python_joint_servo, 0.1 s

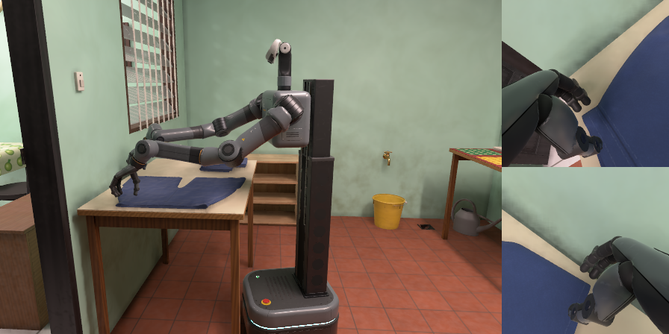R joints 50 35 -38 54 34 -55 36, 773 -321 69, 0 0 -100, 98 -21 0, 52, tips 17 13 123, 27 81 125, 6 81 124, -16 81 121. L joints 49 12 -26 56 22 -60 16, 755 107 59, -1 0 -100, -97 22 1, 51, tips 17 -13 123, 27 -81 124, 6 -81 124, -16 -82 121. Torso joints 641. Base. Camera 461 1630 520, -15 -96 -23, -99 16 0
right.servo_j([0.877, 0.604, -0.657, 0.934, 0.597, -0.962, 0.631])
right.gripper.move(0.052)
right.move_thumb(0.017, 0.013, 0.123)
right.move_index(0.027, 0.081, 0.125)
right.move_middle(0.006, 0.081, 0.124)
right.move_ring(-0.016, 0.081, 0.121)
left.servo_j([0.860, 0.211, -0.452, 0.969, 0.392, -1.040, 0.288])
left.gripper.move(0.051)
left.move_thumb(0.017, -0.013, 0.123)
left.move_index(0.027, -0.081, 0.124)
left.move_middle(0.006, -0.081, 0.124)
left.move_ring(-0.016, -0.082, 0.121)
torso.move(0.641)
base.move(0.000, 0.000, 0.000)

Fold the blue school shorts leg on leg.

right.servo_j([0.875, 0.591, -0.662, 0.904, 0.594, -0.937, 0.627])
right.move_index(0.026, 0.081, 0.124)
right.move_middle(0.006, 0.081, 0.125)
left.servo_j([0.858, 0.204, -0.457, 0.942, 0.390, -1.013, 0.286])
left.move_index(0.026, -0.081, 0.124)
left.move_middle(0.006, -0.081, 0.125)
left.move_ring(-0.016, -0.081, 0.121)
